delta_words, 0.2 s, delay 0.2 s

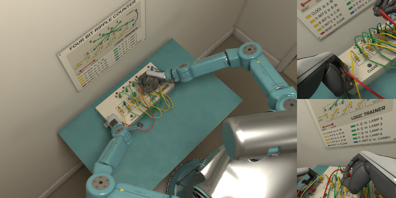R -32 1237 550, -60 57 -56, -68 0 73, 0, tips 18 39 106, 19 53 108, 6 44 64. L -141 1317 405, 12 98 13, 68 1 -73, 0, tips 17 -33 106, 19 -53 107, 7 -44 74. Base. Camera 1387, 0 93 38, 100 0 0

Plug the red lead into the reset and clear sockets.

R down 1t501506497i501495497m500500500 L right 4 down 23 near 4 tipaway 0 close 1t501495498i501504499m500500496 B500500500
